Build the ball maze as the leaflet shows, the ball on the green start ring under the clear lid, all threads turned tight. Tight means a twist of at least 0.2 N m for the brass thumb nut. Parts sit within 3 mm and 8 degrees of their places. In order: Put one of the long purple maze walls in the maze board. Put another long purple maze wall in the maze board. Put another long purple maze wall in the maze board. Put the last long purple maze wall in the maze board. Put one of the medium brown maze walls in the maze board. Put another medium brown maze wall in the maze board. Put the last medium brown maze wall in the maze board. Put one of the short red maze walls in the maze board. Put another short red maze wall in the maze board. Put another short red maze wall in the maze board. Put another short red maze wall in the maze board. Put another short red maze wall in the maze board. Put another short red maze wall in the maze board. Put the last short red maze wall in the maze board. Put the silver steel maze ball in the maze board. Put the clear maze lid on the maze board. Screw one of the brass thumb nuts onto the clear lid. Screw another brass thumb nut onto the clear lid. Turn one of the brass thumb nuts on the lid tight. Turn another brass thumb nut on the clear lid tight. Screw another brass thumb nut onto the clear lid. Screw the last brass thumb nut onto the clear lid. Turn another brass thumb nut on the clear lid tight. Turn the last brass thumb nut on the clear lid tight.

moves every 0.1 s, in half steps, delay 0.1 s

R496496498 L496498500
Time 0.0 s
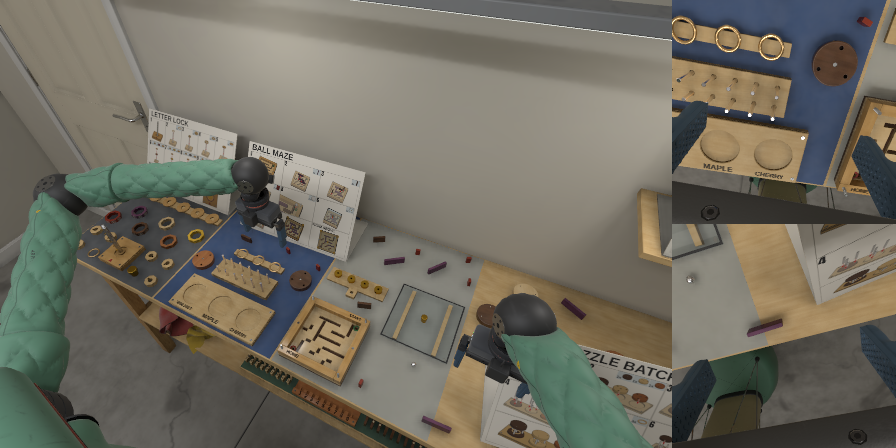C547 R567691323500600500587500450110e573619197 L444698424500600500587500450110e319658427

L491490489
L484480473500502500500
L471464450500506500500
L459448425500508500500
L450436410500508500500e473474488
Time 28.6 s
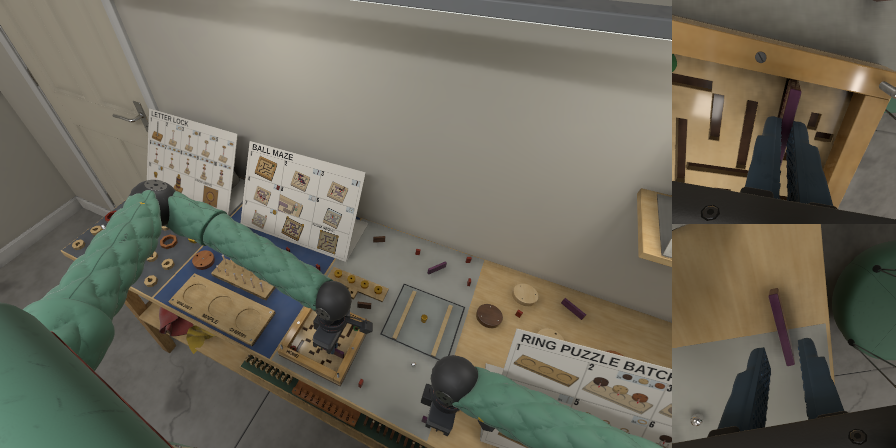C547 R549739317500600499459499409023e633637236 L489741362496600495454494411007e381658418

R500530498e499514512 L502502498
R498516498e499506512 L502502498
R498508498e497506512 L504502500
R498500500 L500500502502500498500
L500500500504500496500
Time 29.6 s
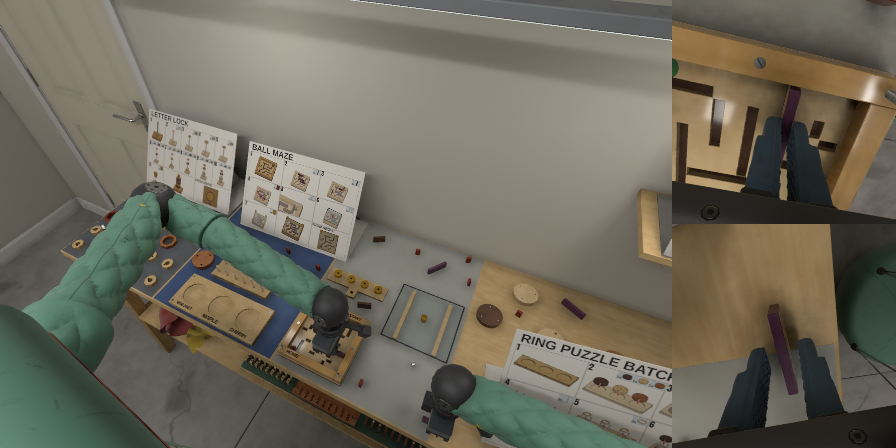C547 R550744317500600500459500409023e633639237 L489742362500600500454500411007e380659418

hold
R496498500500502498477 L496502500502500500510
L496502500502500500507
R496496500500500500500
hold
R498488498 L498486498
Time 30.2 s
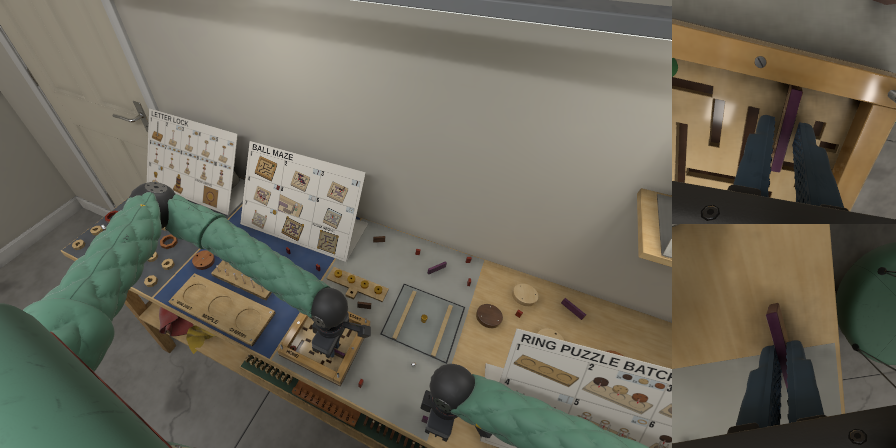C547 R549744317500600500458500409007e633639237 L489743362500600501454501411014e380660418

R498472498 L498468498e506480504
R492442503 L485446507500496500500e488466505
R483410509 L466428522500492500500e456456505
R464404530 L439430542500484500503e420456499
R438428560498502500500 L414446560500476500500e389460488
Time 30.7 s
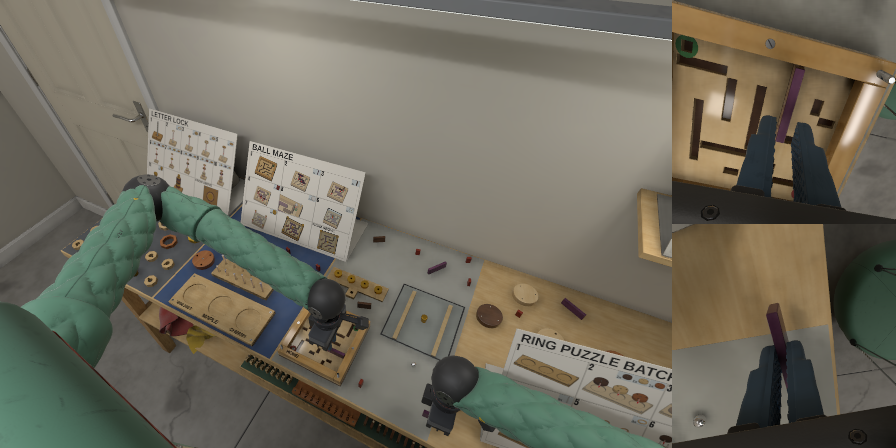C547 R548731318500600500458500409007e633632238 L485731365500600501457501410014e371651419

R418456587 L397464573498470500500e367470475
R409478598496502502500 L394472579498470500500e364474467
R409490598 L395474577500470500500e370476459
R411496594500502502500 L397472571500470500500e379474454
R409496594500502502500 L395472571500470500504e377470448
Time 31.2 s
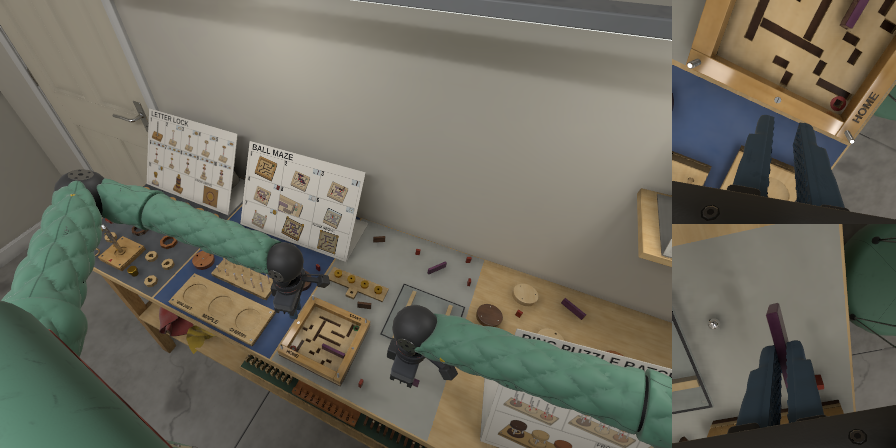C547 R527723341499600497457497410007e625631277 L460723384501600500482500402017e336643409

R409500594 L395472573500470502500
R409504596500502502500e431518630 L403474570500470502500
R411510594498502504500e428520619 L414478562500474500500
R413512594e422524613 L432480550502480500500
R416516592500502502500e419528605 L456488531500486500500
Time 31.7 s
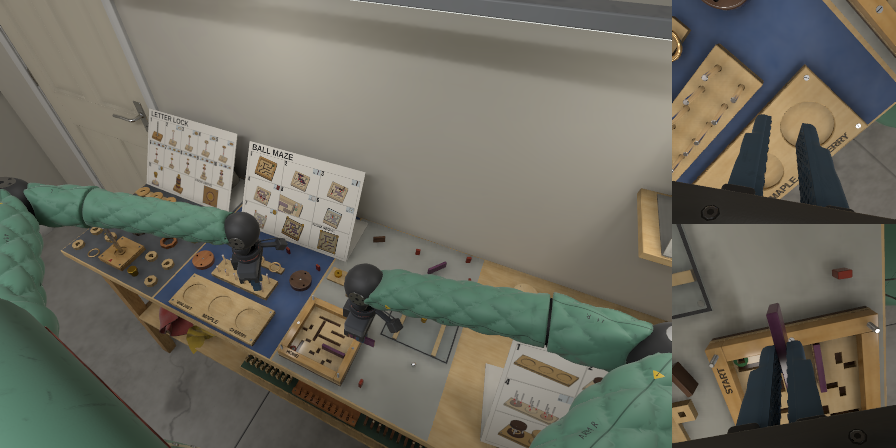C547 R501725369497600495455494411007e607635310 L433717403501600500508500400021e309637394

R424522585500502502500e424528591 L481488515500492500500
R435536570500502502500 L494494504
R457540549
R480534523
R496524502
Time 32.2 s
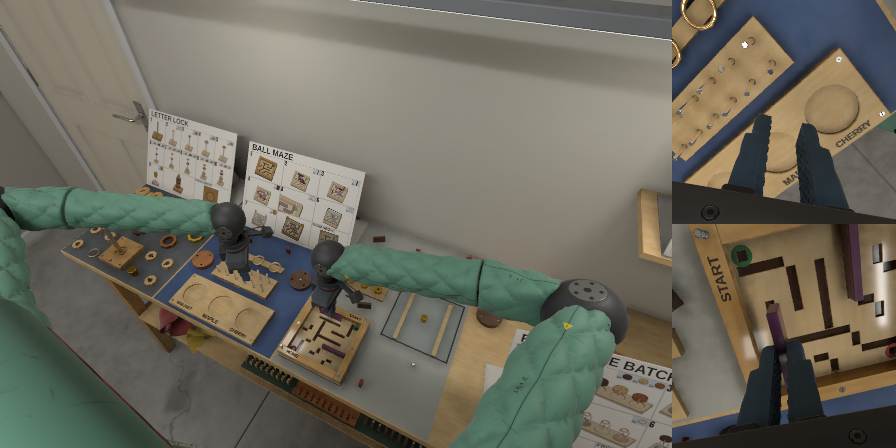C547 R486733385496600494454493411007e592641326 L430716405501600500512499401021e307636393

R500510496
hold
R500498498
hold
hold
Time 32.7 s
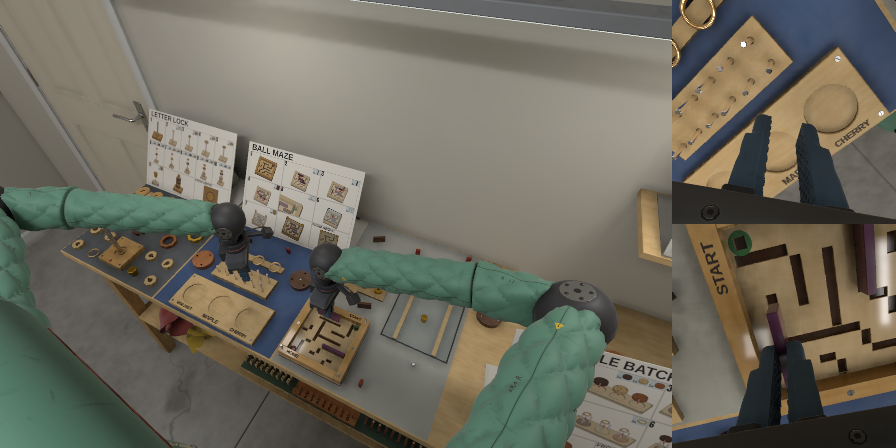C547 R486735385496600494454493411007e592643326 L430716405501600500512500401021e307636392

hold
R504498494 L504496496
R506498494
hold
hold
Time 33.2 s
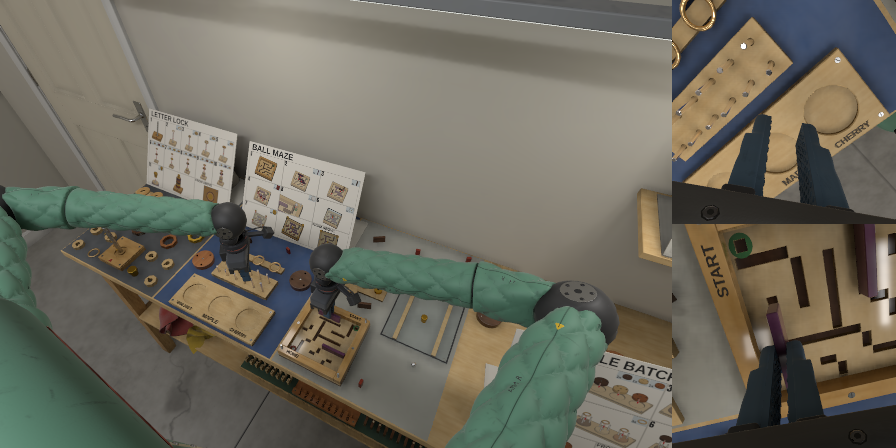C547 R487735385496600494454493411007e592643325 L431716405501600500512500401021e307636393

L500498496
hold
R500504498
R498516498502502502500
R496522498
R496520498
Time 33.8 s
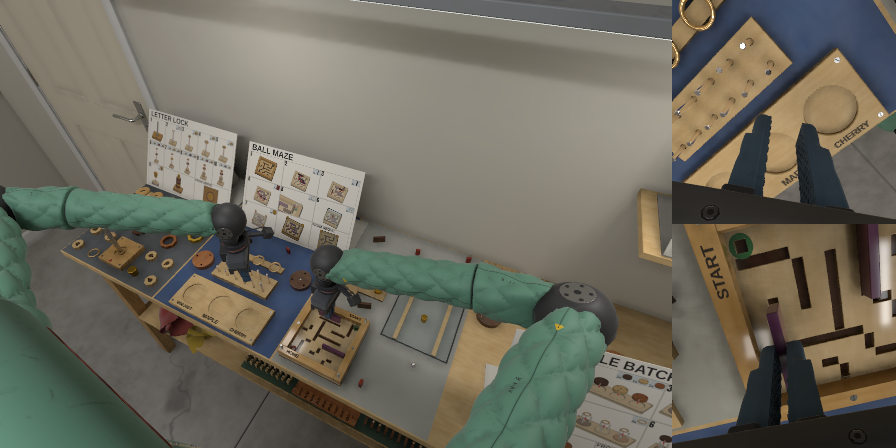C547 R486738385495600495454493412007e592645325 L431716405501600500512500401021e307636393

R498514498
R500512498
R502506498
R504504496
R506504496
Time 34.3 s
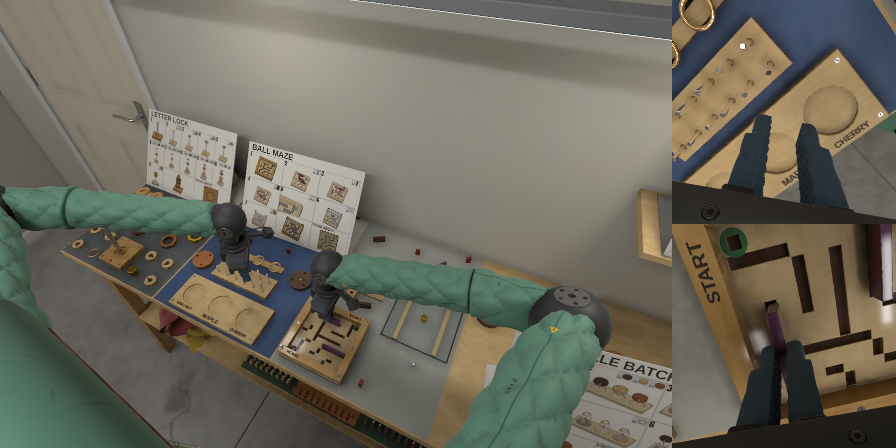C547 R486741385496600495454493412007e591646326 L430716405501600500512500401021e307636393

R508504499
hold
R506506498502500498500
R500506496506500494500
R498504496511500491500
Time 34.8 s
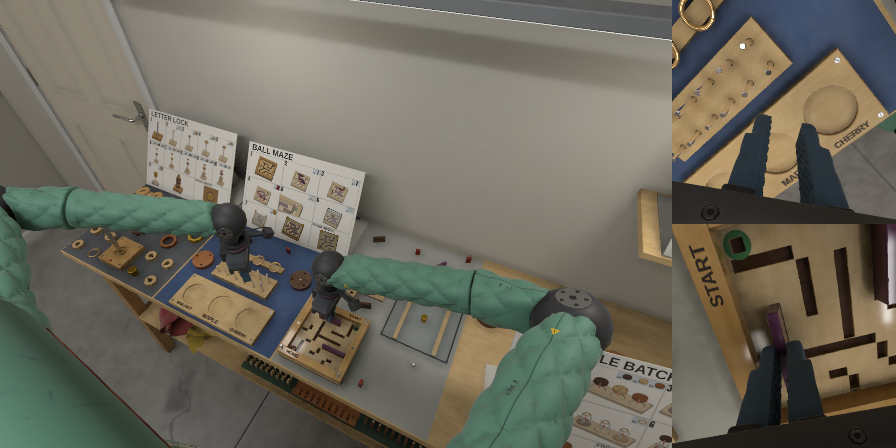C547 R487742385496600496454494412007e591647325 L431716405501600500512499401021e307636393

R498502496509500493500
hold
R500500496502500500500
hold
hold
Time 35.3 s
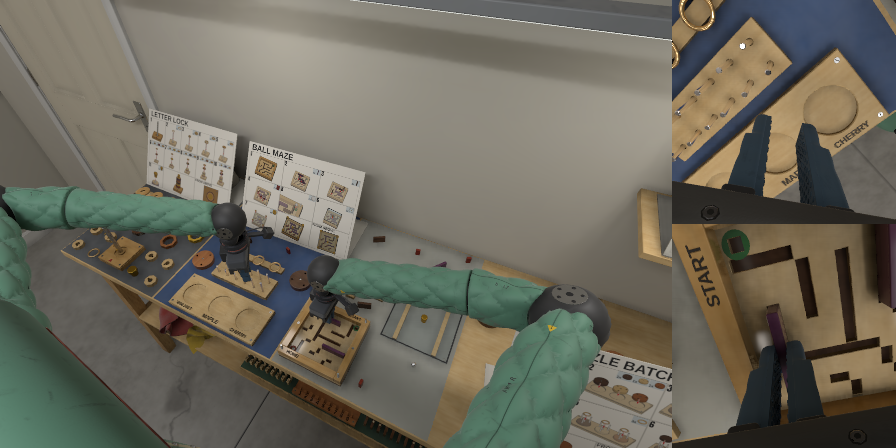C547 R487742385500600501454501411007e591646326 L431716405501600500512500401021e307636393

R500500498500500500510
R500500498500500500507
hold
hold
L502496498
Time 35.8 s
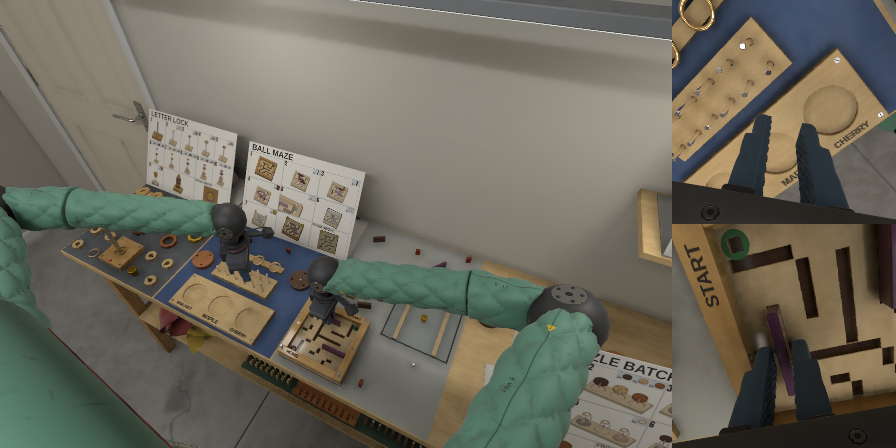C547 R486743385500600501454501411014e591646326 L431716405501600500512499401021e307636393

R500484496 L514498499
R502466496e498484504 L532498502500498502500
R515444489500496500500e510464495 L564502508500496502500
R532428478500490500503 L597504515502494500500
R557432460498482500500 L623506516502492500500
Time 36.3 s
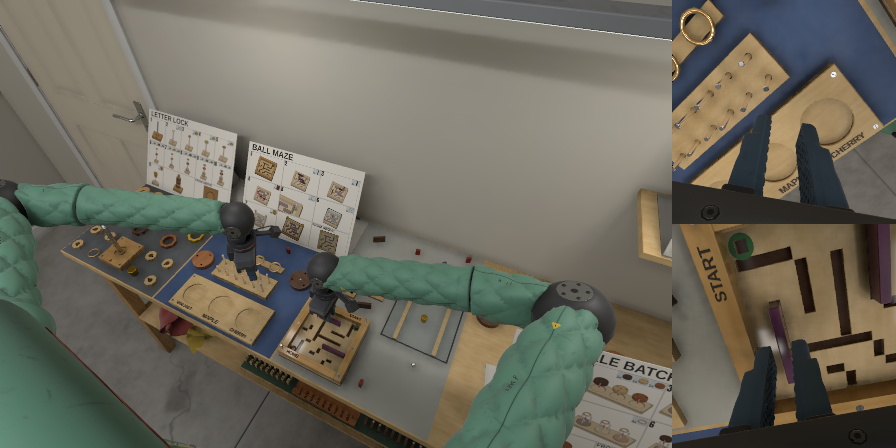C547 R488735384500600501455501411014e594639324 L440717407500600499514499401021e320638401

R580450443498476500500 L631504519500492500500e630518567
R595464432500472500500 L633506519500492500500e634512561
R597470428500470500500 L631506519500492498500
R595472428498470500500e565476406 L629506519502492498500
R595470430498470500504e563470398 L631504521502490498500
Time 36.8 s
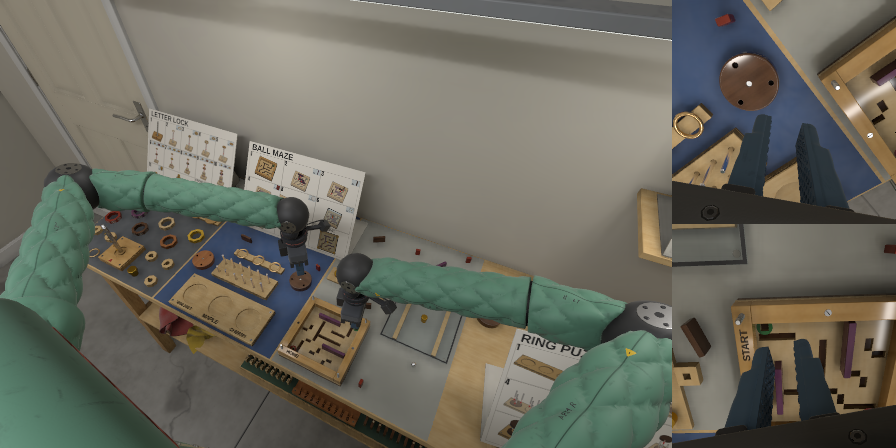C547 R510724369500600501477501403017e613630301 L473719413500600499521499402021e352641416

R597472432500470500500e557470394 L631506521502490500500
R599476431498468500500 L633508521500492500500
R591474436498472500500 L631506521500492500500
R580480441498476500500 L631508519500492498500
R559482456500482498500 L631506521502492498500
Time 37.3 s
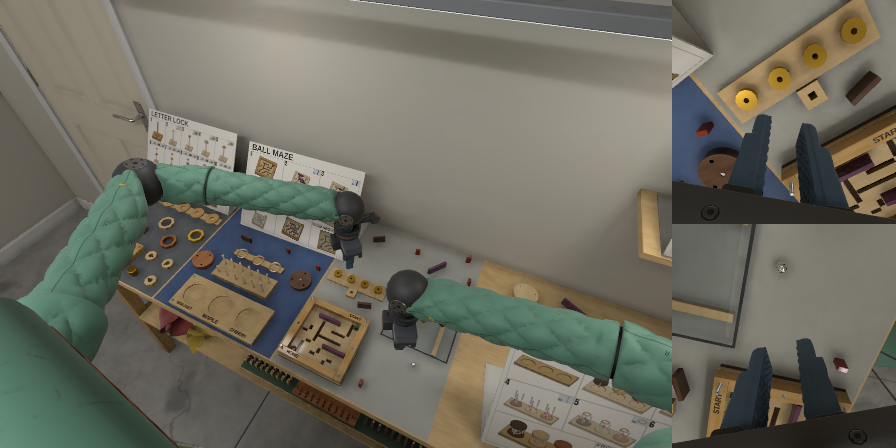C547 R536717351499600500505500400021e626624271 L511722419499600499530499404021e386645421

R538486473500486498500 L631506523502492498500e641518494
R515492485 L629508523502492498500e641512488
Re500494502 L627508525502490498500
R498496500 L629508523502490498500
L627506523502492498500
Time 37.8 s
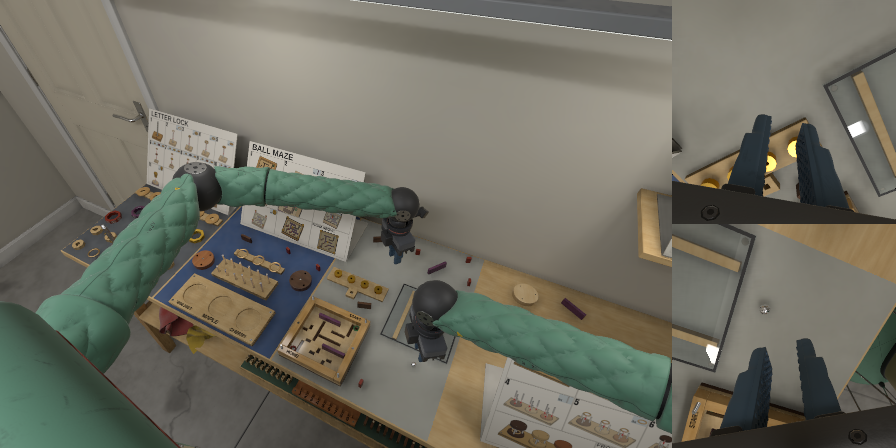C547 R542716347500600500512500401021e628622264 L542724424500600499537500407021e420647417

L619510520502494500500
L603508519502494500500
L571512513502494498500
L539516509
L514512507
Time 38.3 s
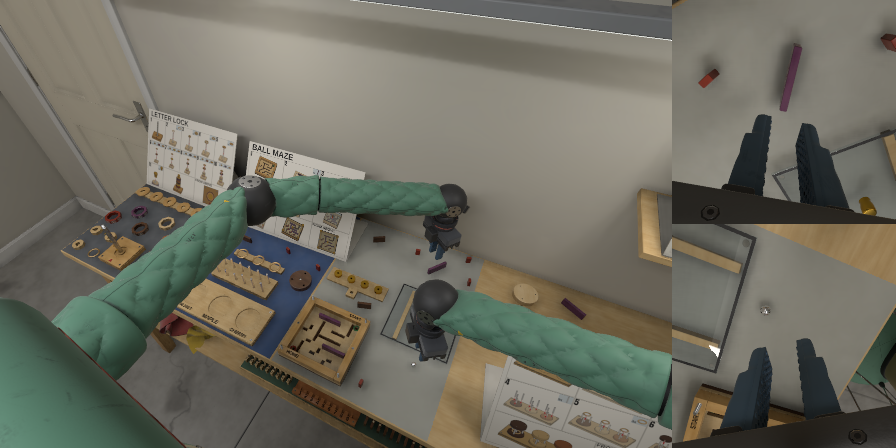C547 R542716347500600500512500401021e628622265 L570728429499600500542500409021e445651408

hold
L498498500
hold
R498498498
hold
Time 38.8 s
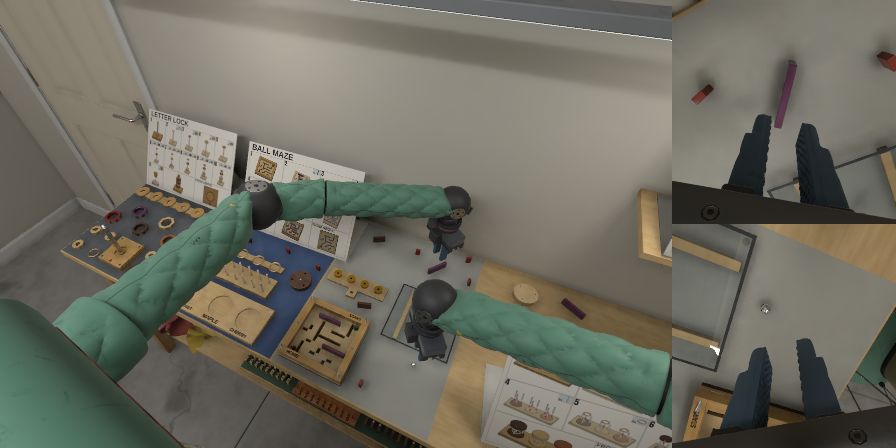C547 R542716347500600500511500401021e628622264 L570729429500600500542500409021e446652408

L496496500
R492498499 L492496501
hold
L494496500
R496496500
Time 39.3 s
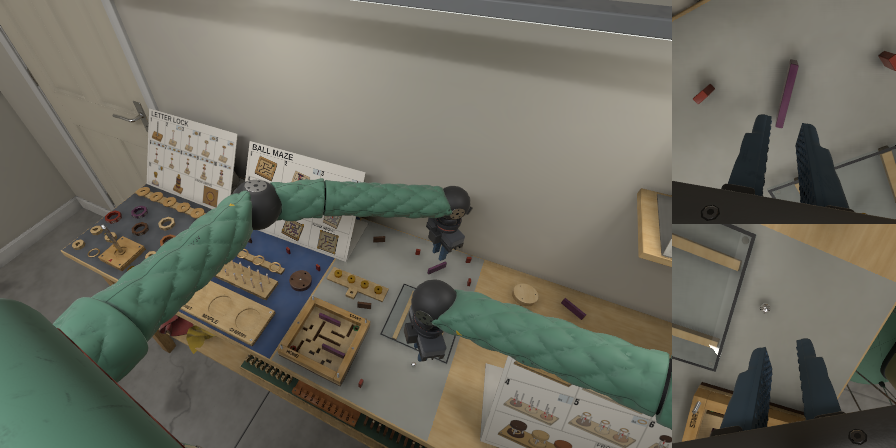C547 R541716347500600500512500401021e628622265 L570729429500600500542500409021e445652408

hold
L498498498
L498516498e523512488
L498536498
L502552500
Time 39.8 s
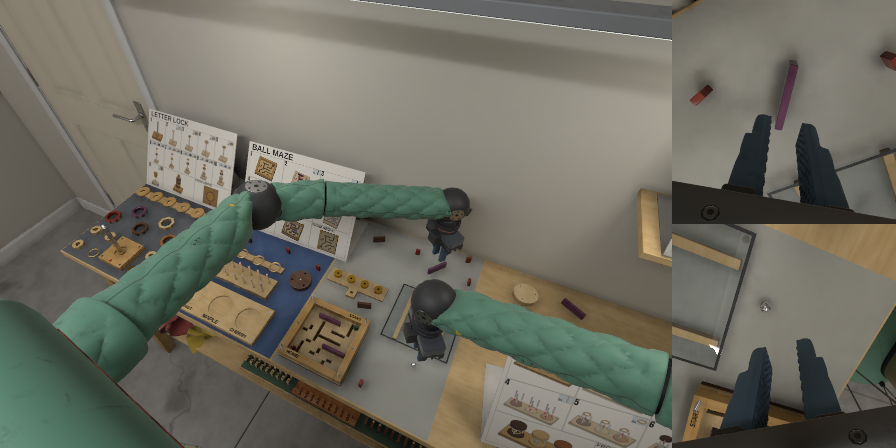C547 R541716347500600500511500401021e628622265 L570734429500600500542500409021e446653408

L506556502
L506548500
L500532500
L496516500
L496508498500500500479
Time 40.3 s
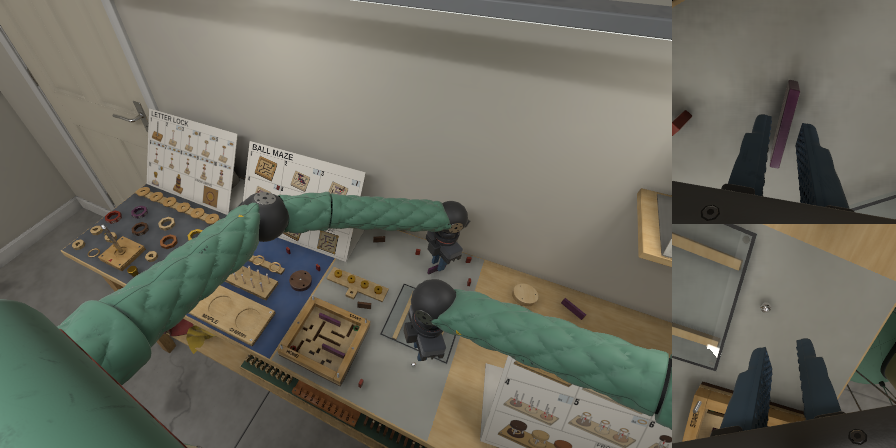C547 R541716347500600500511500401021e628622265 L571744430500600500542500409021e449659405

hold
hold
hold
L496494500
L496480500
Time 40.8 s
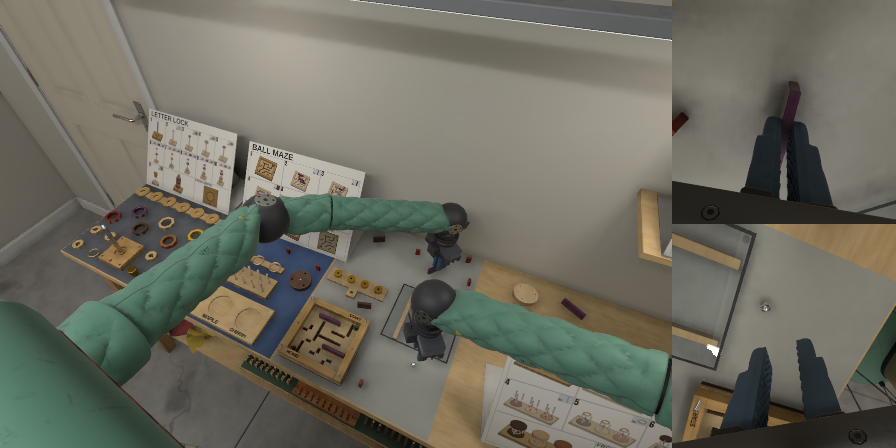C547 R541716347500600500511500401021e628622265 L571744430500600500542500409007e449660405

L494460498e512484497
L488428493e500466506
L475402488500496500500e483460515
L444410470498490500500e448470527
L413436452496482500500e419480535
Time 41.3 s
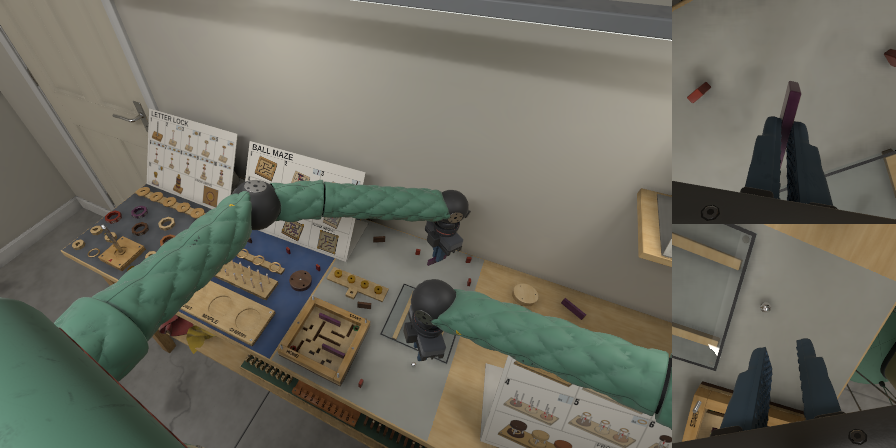C547 R541716347500600500512500401021e628622265 L566727427500600500545500411007e441650410

L390466440496478498500e401492537
L384484436496476500500
L386492436496476500500
L382494432496476500500
L382496432496476500500e401510513
